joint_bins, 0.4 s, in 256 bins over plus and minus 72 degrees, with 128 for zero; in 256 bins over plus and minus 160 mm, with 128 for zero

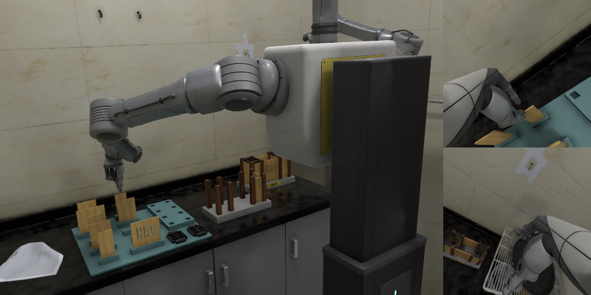R joints 58 88 -34 86 -99 76 -158, 634 -480 533, 0 0 -100, 99 -14 0, 104, tips 9 -10 133, 25 112 135, 7 113 135, -11 113 131. L joints 62 52 -88 69 54 -31 55, 803 367 151, 0 -1 -100, -100 1 0, 6, tips 16 -35 134, 17 -66 135, 6 -47 80, -11 -43 71. Torso joints 796. Base. Camera -608 692 647, 84 -48 -25, -51 -86 -5

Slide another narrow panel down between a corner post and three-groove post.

128 128 128 128 128 128 128 255 128 128 128 128 128 128 128 128 128 128 128 128 123 122 129 120 125 132 129 0 128 125 128 128 132 128 128 128 128 128 128 128 128 128 128 128
